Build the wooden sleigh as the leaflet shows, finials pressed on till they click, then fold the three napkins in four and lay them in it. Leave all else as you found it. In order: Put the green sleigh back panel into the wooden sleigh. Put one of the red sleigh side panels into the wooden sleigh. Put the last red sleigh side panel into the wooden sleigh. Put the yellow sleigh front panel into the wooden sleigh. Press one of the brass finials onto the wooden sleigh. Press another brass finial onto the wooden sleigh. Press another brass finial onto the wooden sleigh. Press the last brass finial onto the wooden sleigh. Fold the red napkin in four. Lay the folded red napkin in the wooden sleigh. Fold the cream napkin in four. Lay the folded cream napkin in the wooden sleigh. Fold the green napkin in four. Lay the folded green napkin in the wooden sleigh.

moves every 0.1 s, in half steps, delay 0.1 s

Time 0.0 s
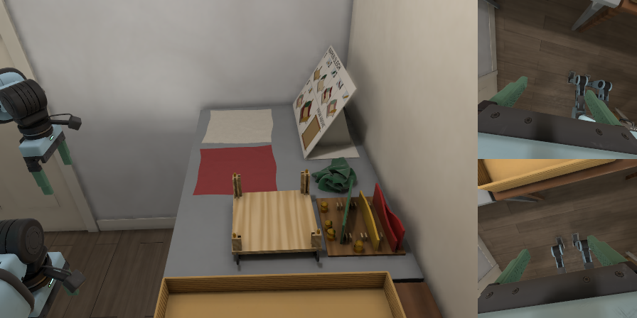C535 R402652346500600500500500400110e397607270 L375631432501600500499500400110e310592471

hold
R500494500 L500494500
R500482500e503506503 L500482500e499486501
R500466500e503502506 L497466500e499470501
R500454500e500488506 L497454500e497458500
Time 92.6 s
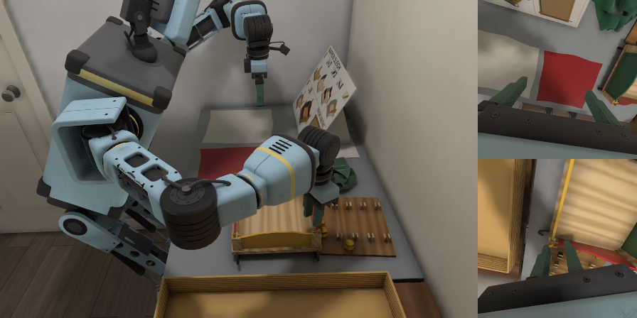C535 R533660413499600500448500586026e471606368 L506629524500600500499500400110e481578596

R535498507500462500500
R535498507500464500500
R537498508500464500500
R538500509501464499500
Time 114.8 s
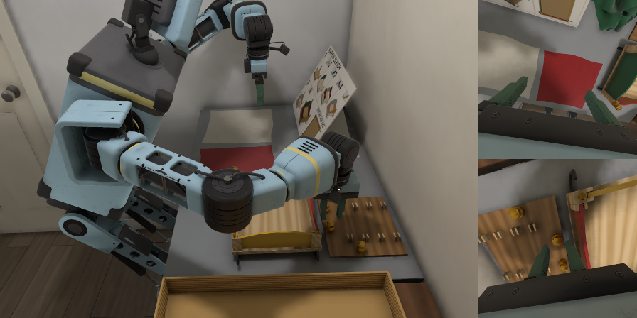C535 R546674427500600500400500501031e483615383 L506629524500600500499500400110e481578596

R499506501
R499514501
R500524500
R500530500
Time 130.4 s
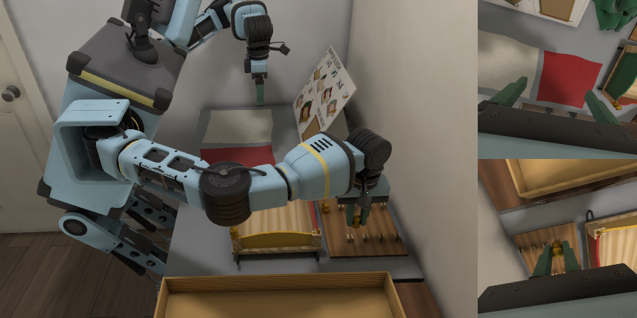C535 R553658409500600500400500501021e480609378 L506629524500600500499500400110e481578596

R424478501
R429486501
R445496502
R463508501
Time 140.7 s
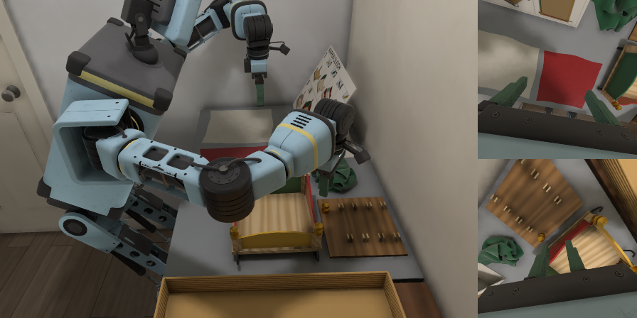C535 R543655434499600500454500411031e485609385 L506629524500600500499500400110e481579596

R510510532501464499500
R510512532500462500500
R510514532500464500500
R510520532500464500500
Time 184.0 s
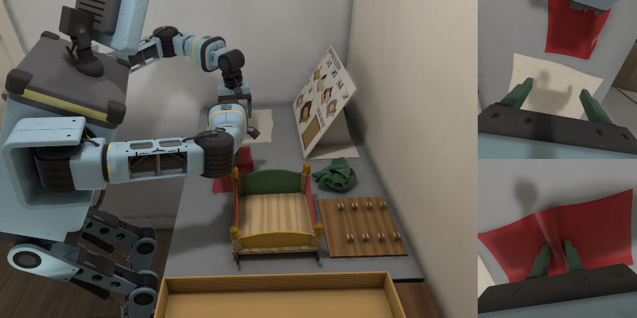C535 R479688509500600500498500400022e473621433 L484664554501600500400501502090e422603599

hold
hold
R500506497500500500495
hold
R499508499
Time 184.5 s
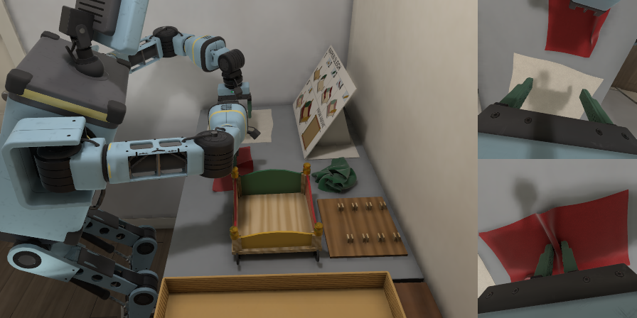C535 R479688509500600501499501400017e473621432 L484664554501600500400501502090e422603599

hold
R499508499500502500493
hold
R500506500499500501500
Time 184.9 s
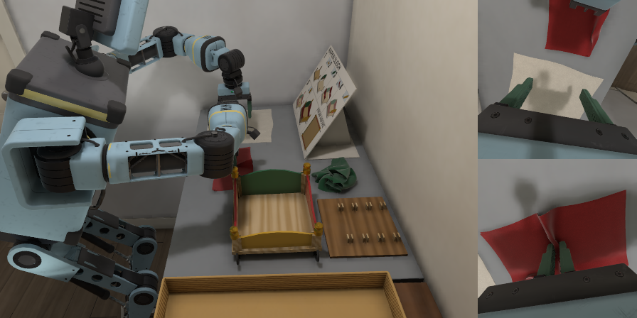C535 R479688509501600501498501400010e473621432 L484664554501600500400501502090e422603599

hold
R500508500500500500497
R500508497500500500497
hold
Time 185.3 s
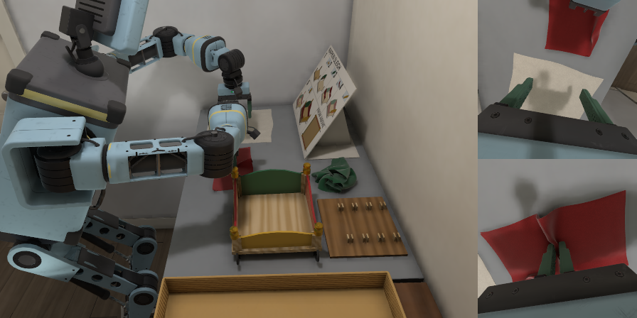C535 R479688509500600500498500400009e473621432 L484664554501600500400501502090e422603599

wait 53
R500496500
R501488499
R500474500
R500462500
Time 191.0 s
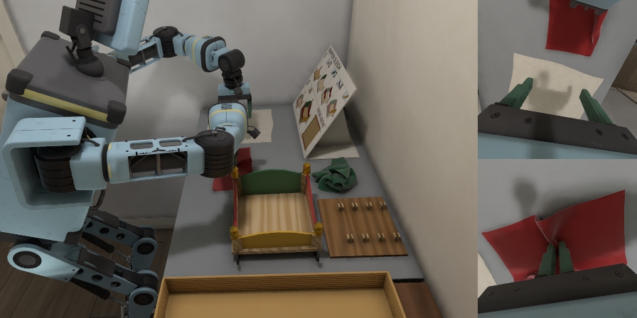C535 R479687509500600500498500400009e474620432 L484664554501600500400501502090e422603599

R500454500
R500454500
R503452500
R503452500
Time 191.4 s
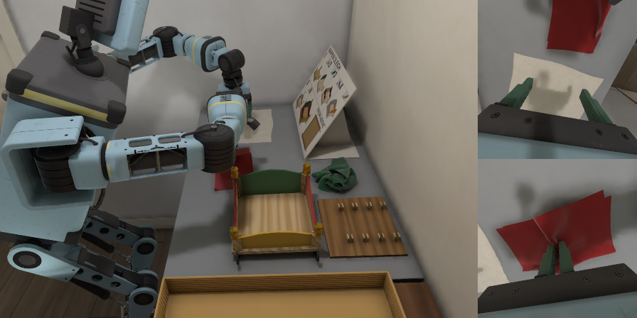C535 R479677509500600500498500400009e474615432 L484664554501600500400501502090e422602599

R504452499
R504452499
R507452496
R508452494
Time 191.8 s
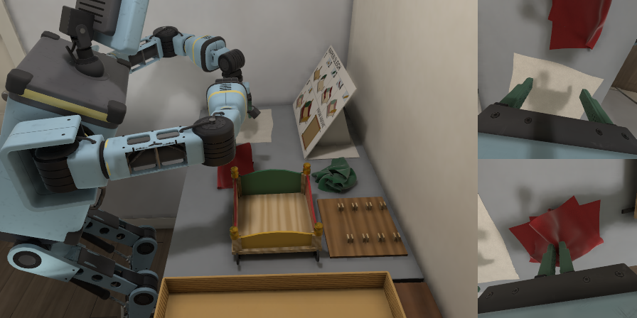C535 R480666509500600500498500400009e475609431 L484664554501600500400501502090e422602599

R510452496
R511454494
R514456491
R517458486499500501500
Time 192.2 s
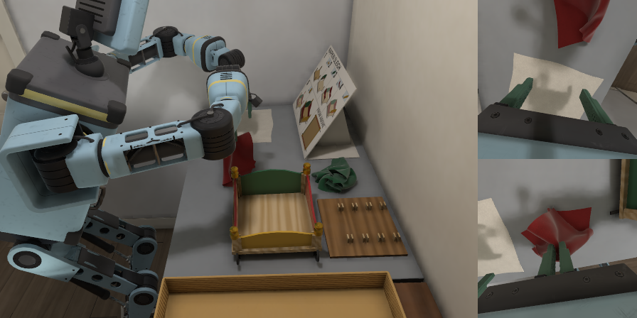C535 R483656507500600500498500400009e475604430 L484664554501600500400501502090e422602599

R521460484
R522460483
R521464481
R520466483
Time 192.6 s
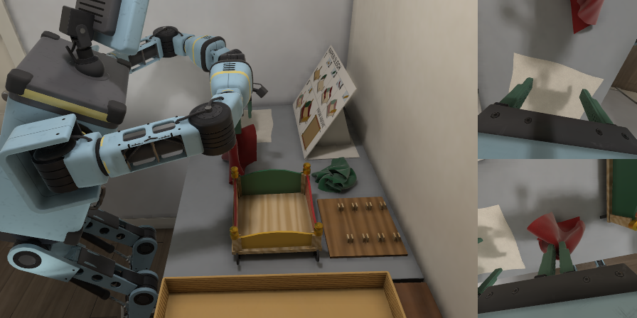C535 R487648504500600500498500400009e475600427 L484664554501600500400501502090e422603599

R515474487
R511482491
R506490494
hold
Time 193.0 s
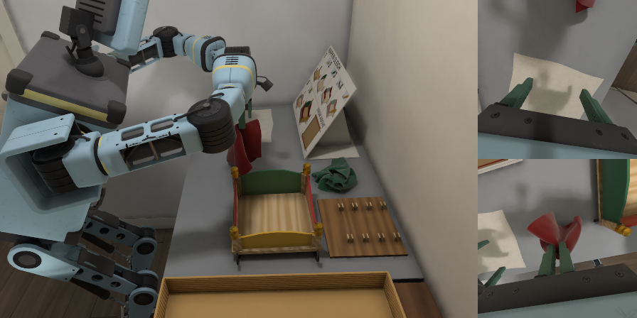C535 R490642501500600500498500400009e475598426 L484664554501600500400501502090e422603599

hold
hold
hold
hold
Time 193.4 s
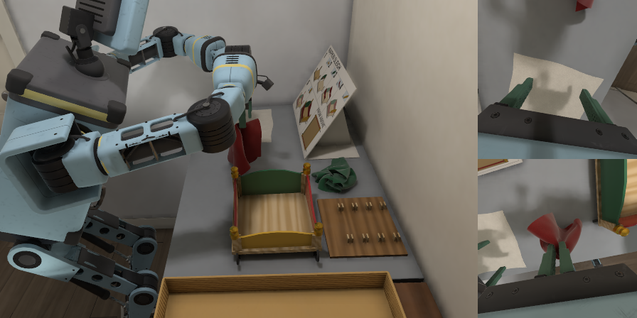C535 R490642501500600500498500400009e475598426 L484664554501600500400501502090e422603599

hold
hold
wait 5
R493494502
R486486503
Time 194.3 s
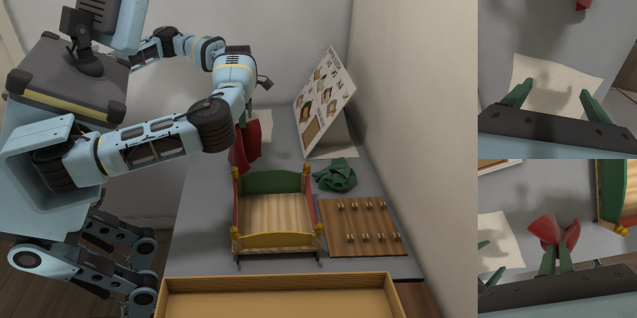C535 R489642501500600500498499400009e475597426 L484664554501600500400501502090e422603599

R476476505
R468470508
R463464509501500499500
R461462509
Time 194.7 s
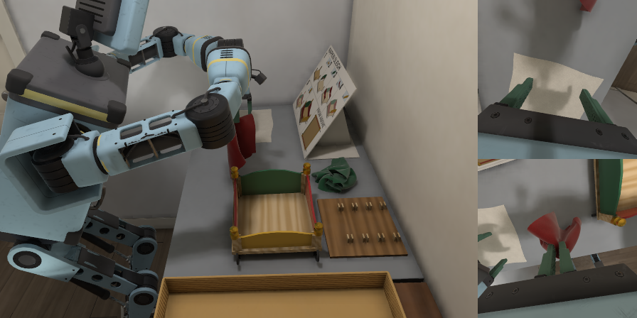C535 R483636503500600500498500400009e475594427 L484664554501600500400501502090e422603599

R459464508
R455468509
R451476508
R449490506
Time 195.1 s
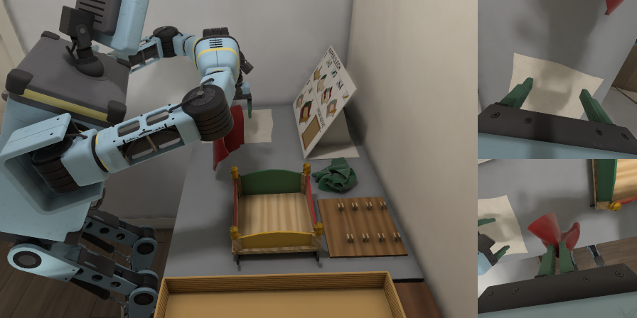C535 R473629504500600500498500400009e474590428 L484664554501600500400501502090e422603599

R458508506
R472524506
R494540503
R514548500499498499500
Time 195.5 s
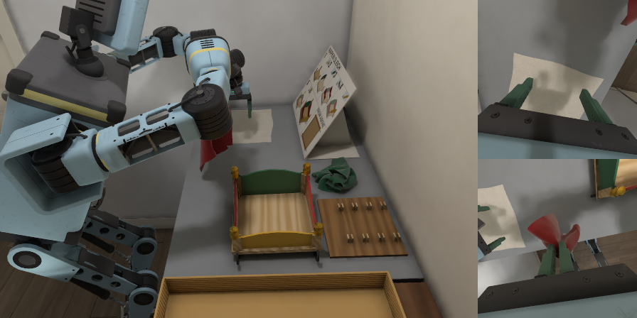C535 R467634505500600500498500400009e474592429 L484664554501600500400501502090e422603599

R527548498e506520491
R535542498500500497500e504512493
R540540497500500494500e504516493 Le500502500
R540540497501500493500
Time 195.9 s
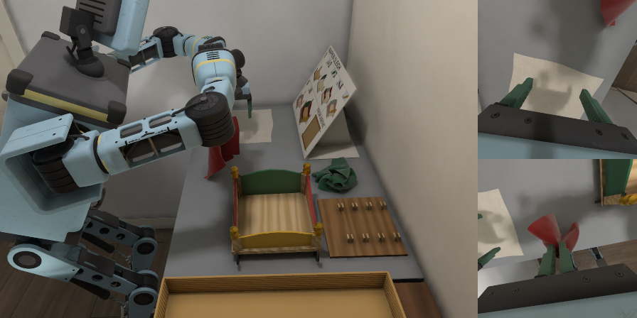C535 R474643505503600499499499400009e475596428 L484664554501600500400501502090e422603599

R541540498501500493500
R541540498500500494500
R541538498500500494500
R540538497500500494500
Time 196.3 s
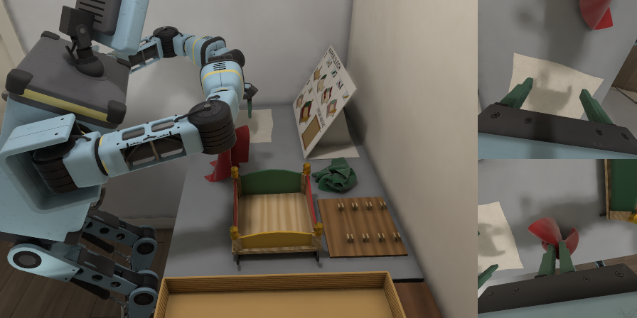C535 R483652505507600500499500400009e475601427 L484664554501600500400501502090e422603599

R540540497500500494500
R542538497500500494500
R542538497500500494500
R541538498501500493500
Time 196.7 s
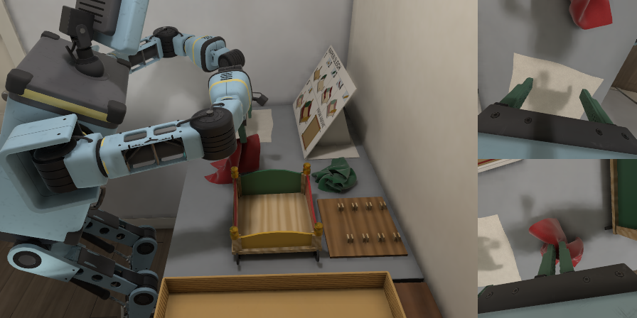C535 R492660504511599500499500400009e476605427 L484664554501600500400501502090e422603599

R541536498500500492500
R544536495500500492500
R545534497500500492500
R545534497500500492500
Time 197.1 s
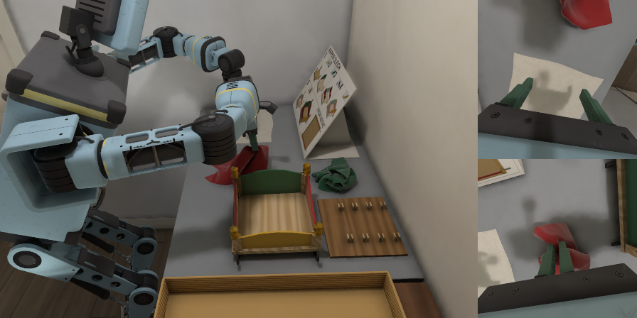C535 R501668503517599500499500400009e476608428 L484664554501600500400501502090e422603599

R545534497500500492500
R545534497500500492500
R545534497501500490500
R544534495500500492500
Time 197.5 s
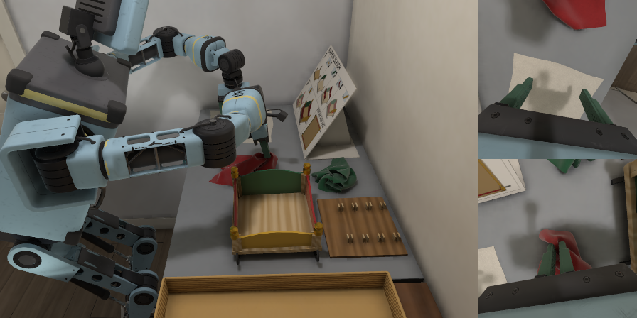C535 R511675503523597500499500400009e475612430 L484664554501600500400501502090e422603599

R542532497500500494500
R540528499500500494500
R531524500
R521516498
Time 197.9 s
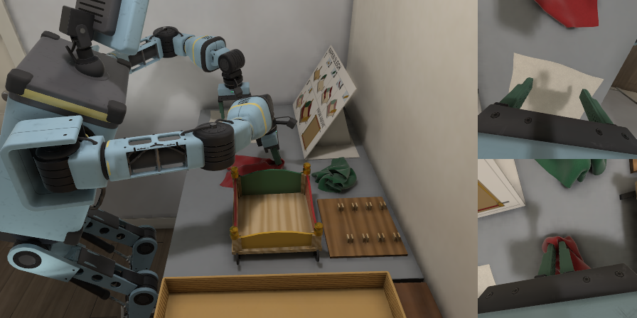C535 R519681502526597499499500400009e474616433 L484664554501600500400501502090e422603599

R511508500
hold
hold
hold
hold
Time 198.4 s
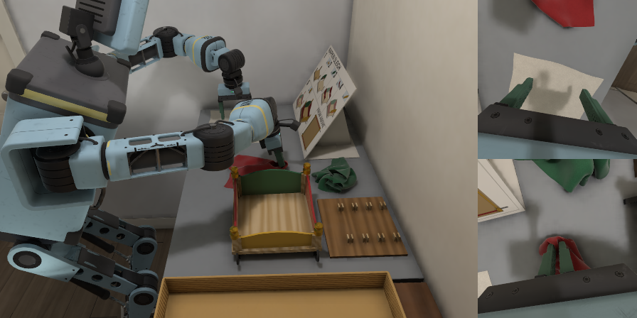C535 R521682502526596499499500400009e474617433 L484664554501600500400501502090e422603599

hold
hold
R500500500500500500519
hold
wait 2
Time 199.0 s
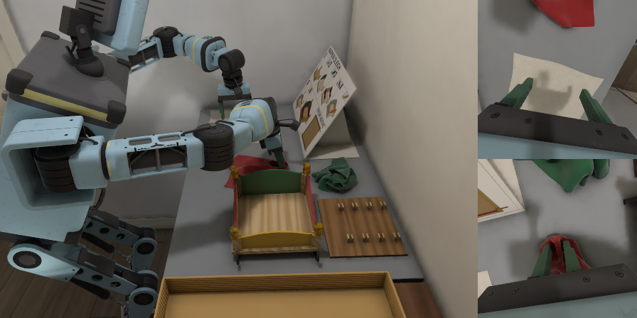C535 R521682502526596499499500400028e474617433 L484664554501600500400501502090e422603599

R499492499 L499500499500498500497
R497480500 L497500494
R492464500501502501500 L497500489500494503495
R483450497501504504500 L494500483500492503500
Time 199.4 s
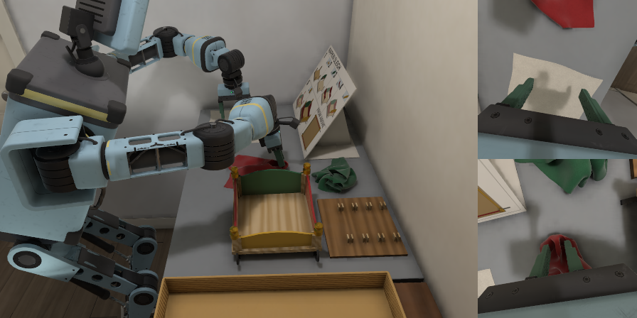C535 R520678502526597500498500400028e474614432 L484664552500600500400500500082e422603599

R472442492502510510505 L493500479500490500494
R459444485502516516500 L490500476500490500500
R449446484502520521505 L491500475500490500494
R445448482503522523500 L493500476500490500500
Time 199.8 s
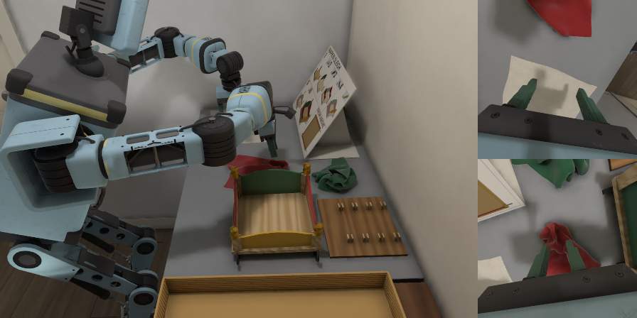C535 R512666499516599499488501401035e476608428 L482664548500600500400500492070e424603598

R443452481503524523500 L493500476500488500494
R442456480503526523500 L490500476500488500500
R443470478503530517500 L491500477500490500494
R447490477502534507500 L493500476500490500500
